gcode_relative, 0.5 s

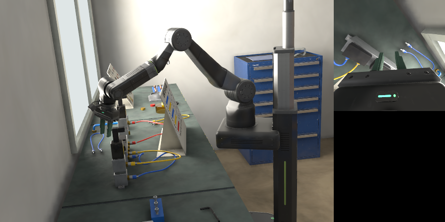R 627 383 132, 22 -4 -97, 92 -33 22, 31. Base. Camera -164 1883 678, 30 -92 -27, -95 -29 -8

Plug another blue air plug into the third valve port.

G91 G1 X32.4 Y-30.8 Z-8.9 A3.1 B2.7 C30.4 S30.5
